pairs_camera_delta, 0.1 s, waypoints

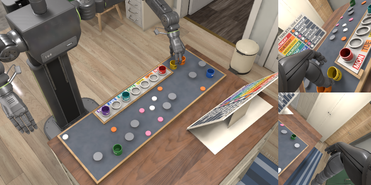R -385 90 963, 3 62 78, 67 57 -48, 81, tips 13 -10 103, 18 89 104, 3 90 105, -11 90 102, -24 88 86. L 183 -174 1446, 3 63 78, -38 -71 59, 50, tips 13 -8 104, 20 -71 105, 5 -70 105, -8 -34 55, -18 -33 49. Camera 1106, -3 -63 -78

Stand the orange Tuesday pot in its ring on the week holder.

R: position x=+0 y=+0 z=+0 rotation rx=+0.0 ry=+0.0 rz=+0.0 | L: position x=+31 y=-14 z=+19 rotation rx=+0.1 ry=-3.6 rz=-4.2 grip=+1 thumb thumb_x=+0 thumb_y=+1 thumb_z=+0 index index_x=+0 index_y=+0 index_z=+0 middle middle_x=+0 middle_y=+0 middle_z=+0 ring ring_x=+0 ring_y=+0 ring_z=-1 little little_x=+0 little_y=+0 little_z=+0
